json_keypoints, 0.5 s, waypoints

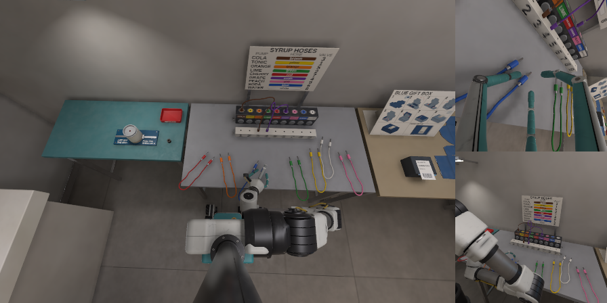R 349 -211 55, 70 -38 -60, -15 -91 40, 51, tips 0 -32 200, 28 16 200, -28 16 200. Base. Head 0 68. Camera 29 -8 1145, 37 0 -93, 0 -100 0
{"arm": {"points": [265.1, -165.4, 127.3, 354.5, -178.6, 40.6, 343.8, -243.4, 68.9], "thumb": [0.0, -31.9, 199.5], "index": [27.8, 16.0, 199.8], "middle": [-28.0, 16.4, 199.8]}, "base": [0.0, 0.0, 0.000], "head": [0.001, 1.186]}

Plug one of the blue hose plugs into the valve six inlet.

{"arm": {"points": [273.4, -167.1, 105.4, 361.5, -185.8, 20.6, 352.8, -240.1, 44.9], "thumb": [0.0, -26.4, 199.5], "index": [22.4, 12.8, 199.8], "middle": [-22.5, 13.1, 199.8]}, "base": [0.0, -0.3, 0.000]}
